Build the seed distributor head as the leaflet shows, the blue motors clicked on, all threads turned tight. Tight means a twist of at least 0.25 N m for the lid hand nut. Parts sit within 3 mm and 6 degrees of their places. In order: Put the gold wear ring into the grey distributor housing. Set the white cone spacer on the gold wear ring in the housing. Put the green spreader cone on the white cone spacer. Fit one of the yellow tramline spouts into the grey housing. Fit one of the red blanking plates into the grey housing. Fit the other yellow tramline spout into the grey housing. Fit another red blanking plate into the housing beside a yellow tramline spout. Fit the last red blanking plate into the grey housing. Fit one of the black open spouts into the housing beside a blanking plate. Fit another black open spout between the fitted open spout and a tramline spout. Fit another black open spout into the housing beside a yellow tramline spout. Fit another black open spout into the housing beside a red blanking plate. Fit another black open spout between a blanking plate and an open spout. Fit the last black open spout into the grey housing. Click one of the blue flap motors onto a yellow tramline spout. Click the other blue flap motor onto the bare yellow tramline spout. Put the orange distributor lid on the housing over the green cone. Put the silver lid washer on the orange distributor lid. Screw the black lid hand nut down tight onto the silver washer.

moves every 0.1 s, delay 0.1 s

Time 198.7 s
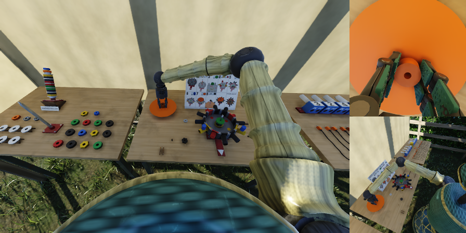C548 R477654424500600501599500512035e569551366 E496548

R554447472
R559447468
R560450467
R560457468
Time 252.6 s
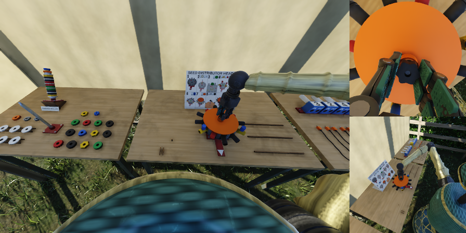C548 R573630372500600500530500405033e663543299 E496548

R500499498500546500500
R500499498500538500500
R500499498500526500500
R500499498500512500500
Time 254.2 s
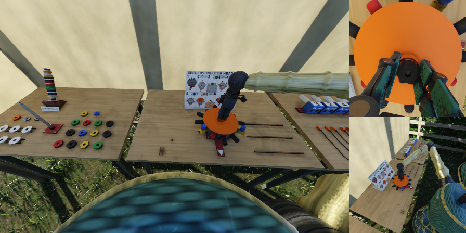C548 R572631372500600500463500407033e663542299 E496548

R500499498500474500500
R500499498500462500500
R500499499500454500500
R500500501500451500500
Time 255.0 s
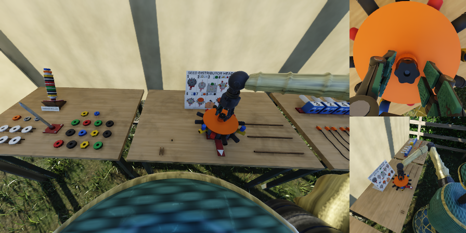C548 R573630372500600500566500425050e663544299 E496548

R499499500500450500500
R499499500500450500500
R499500500500450500500e502506500
R499500500500450500500
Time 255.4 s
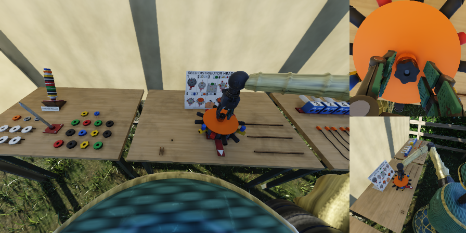C548 R573630372500600500600500491050e663544299 E496548

R499500500500450500500
R499499500500450500500
R499499500500450500500
R499499500499450500500
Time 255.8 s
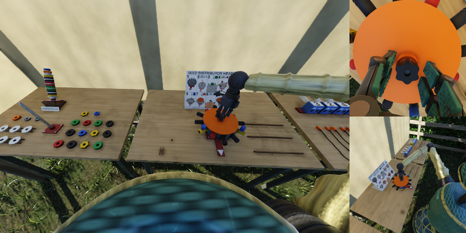C548 R573631372500600500579500562050e664546299 E496548

R499500500499450500500e501505501
R499500500500450500500
R499500499500450500500
R499499499500450500500
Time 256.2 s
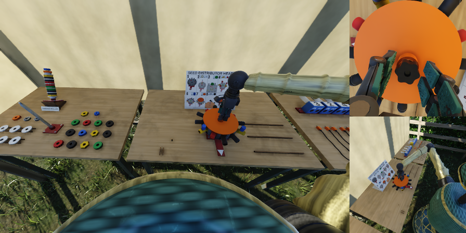C548 R572631372500600500515500599050e664547299 E496548

R499500499500450500500
R499500499500450500500
R500500499499450500500e501504500
R500499500499450500500
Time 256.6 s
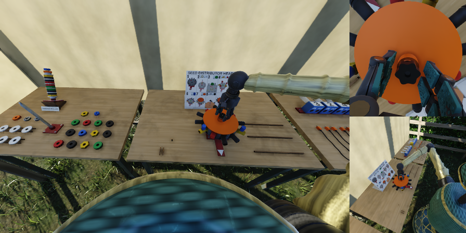C548 R572631372500600500443500582050e664547299 E496548

R499500500500450500500
R499500499500451500500
R500499499500457500500
R500499500500466500473
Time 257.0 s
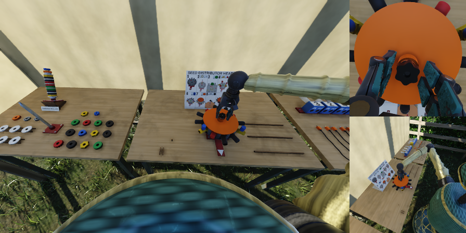C548 R572630372501600500402501520050e664548299 E496548

R499500500500487500500
R499500500500512500500e501503500
R498500500500532500500
R498500500500544500500
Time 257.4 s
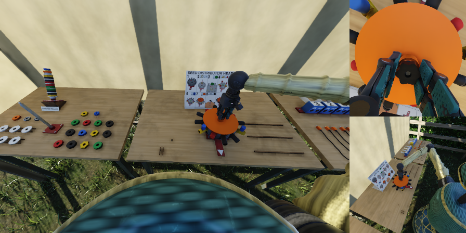C548 R572630372501600500400501500034e664549299 E496548

R498500500500550500500
R499500500500551500500
R499500501500551500500e500500500
R499500501500550500500
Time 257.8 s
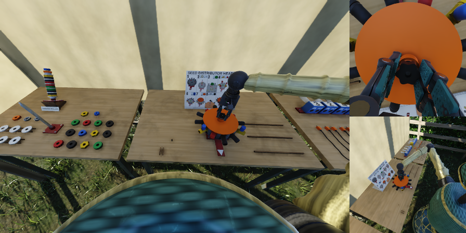C548 R572630372500600499424500565034e664548299 E496548

R499500501501550500500
R500500501501551500500
R500500501500551500500
R501500501500550500500e500500500
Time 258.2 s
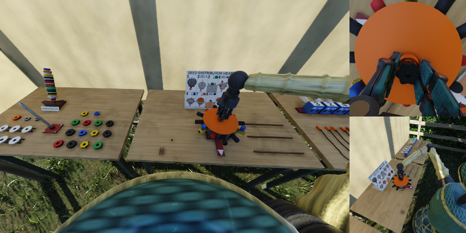C548 R572630372500600500489500599034e664547299 E496548

R501500501500550499500
R501500500500551499500
R501500500500551499500
R501500500500550499500e501500499
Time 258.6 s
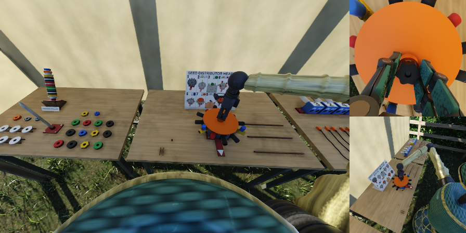C548 R572631372499600500561501579034e664546299 E496548

R502500499500550499500
R502500499500550499500
R502500499500544499500
R501500498500534499500
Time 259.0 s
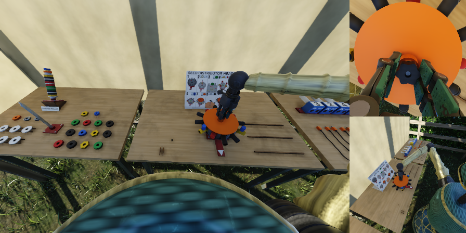C548 R572631372499600500599501516034e664545299 E496548

R501500498500528499500
R501500498500526499500
R501500498500525499500
R501500498500525499500e500501500
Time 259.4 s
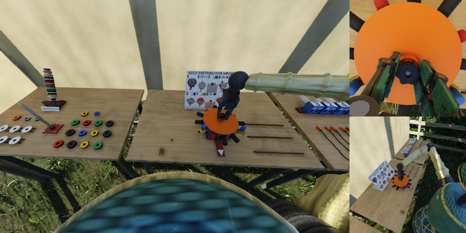C548 R572631372499600500595501470034e664544299 E496548

R501500498500525499500
R501500497499525499500
R501500497499526499500
R501500497499526499500
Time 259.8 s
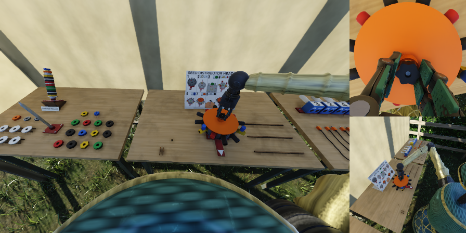C548 R572631372499600501578501437034e664544299 E496548

R500500497499525499500
R500500497499525499500
R500499497499525499500e501501500
R500499497499525499500
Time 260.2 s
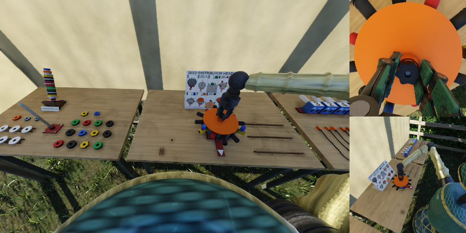C548 R573631372499600501548501412034e663543298 E496548

R500499497499526500500
R499499499500497500500
hold
hold
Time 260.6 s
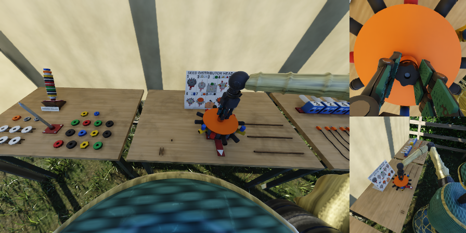C548 R573631372500600501528501404033e663543299 E496548

hold
hold
R497499498500503500500
R496499497500508500500
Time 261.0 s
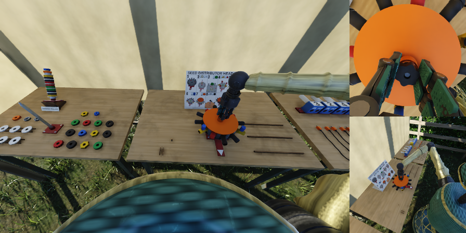C548 R573631372500600501533501406033e663543299 E496548

R495499496
R495499497499503501500
R495499497499501501500
hold
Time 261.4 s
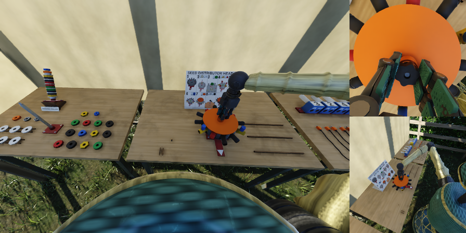C548 R573631372500600501526501404033e663543299 E496548

R495499497499501501500
R495499497500505501500
R495499497500509501500
R495499497500507501500
hold
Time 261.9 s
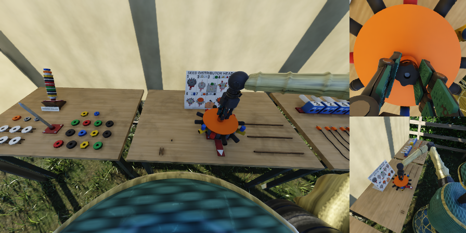C548 R573631372501600501520501402033e662542299 E496548

hold
R498499499500500500500
hold
hold
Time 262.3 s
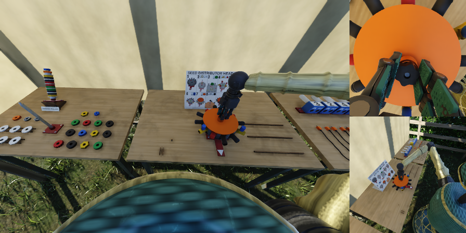C548 R573631372501600501518501402033e663542299 E496548

hold
R499499500
hold
hold
hold
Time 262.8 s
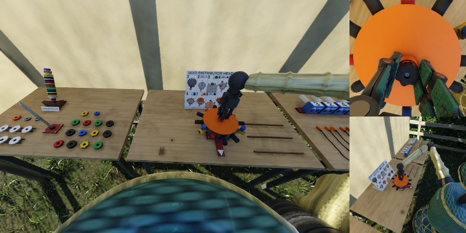C548 R573631372501600501518500402033e663542299 E496548

R499499500500500500519
hold
hold
hold
hold
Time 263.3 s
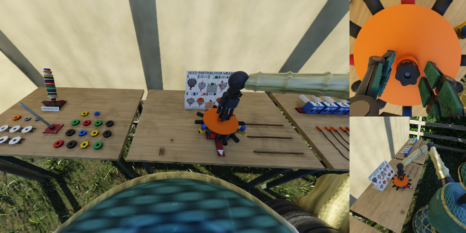C548 R573631372501600500518500402052e663542299 E496548

R499498499
R497493497500501501500
R496482497
R498469499500500500538
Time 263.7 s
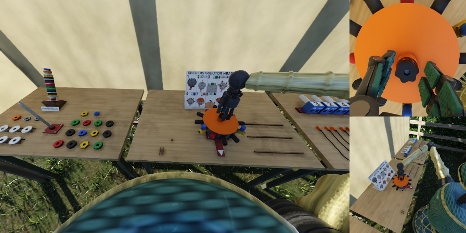C548 R573629372500600500517500402052e663542298 E496548

R499459500
R499453500
R499453500
R499457500e500490494
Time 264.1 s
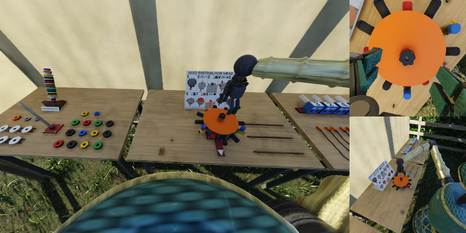C548 R572610372500600501518501402090e663537295 E496548

R499468500
R499481500
R500492500
hold
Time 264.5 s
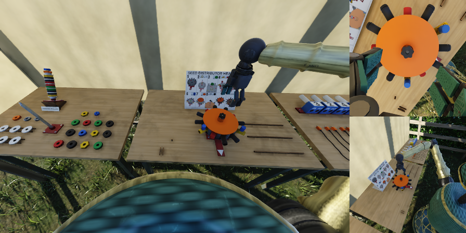C548 R572598372500600501518501402090e663534293 E496548

hold
R499500500
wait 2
R498500500
hold
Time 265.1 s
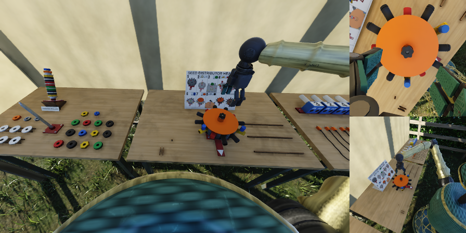C548 R572598372500600500518500402090e663533293 E496548

hold
hold
hold
hold
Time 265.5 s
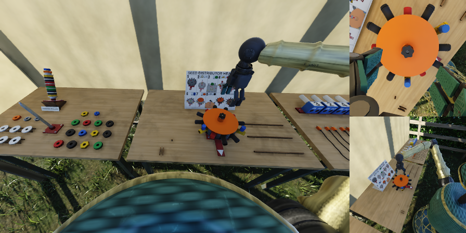C548 R572598372500600500518500402090e663533293 E496548

hold
hold
hold
hold
